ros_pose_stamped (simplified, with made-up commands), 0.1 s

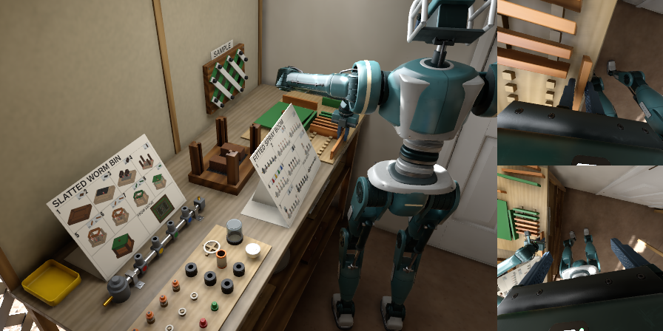R 404 -103 1332, 0 0 -100, 0 -100 0, 110. L 323 202 891, -1 0 -100, -41 -91 0, 20. Base. Camera -1196 510 1835, 80 7 -59, 7 -100 -1
right_pose: {position: {x: 0.4040, y: -0.1030, z: 1.3324}, orientation: {x: -1.000, y: 0.001, z: 0.000, w: 0.000}}
right_gripper: {position: 0.1100}
left_pose: {position: {x: 0.3232, y: 0.2023, z: 0.8912}, orientation: {x: 0.978, y: -0.210, z: -0.003, w: 0.000}}
left_gripper: {position: 0.0197}
base: {forward: 0.0000, left: 0.0000, turn_left: 0.000}

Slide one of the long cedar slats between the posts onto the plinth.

right_pose: {position: {x: 0.4040, y: -0.1029, z: 1.3324}, orientation: {x: -1.000, y: 0.001, z: 0.000, w: 0.000}}
left_pose: {position: {x: 0.3222, y: 0.2023, z: 0.8915}, orientation: {x: 0.978, y: -0.209, z: 0.001, w: -0.001}}
left_gripper: {position: 0.0000}
base: {forward: 0.0002, left: 0.0000, turn_left: 0.000}
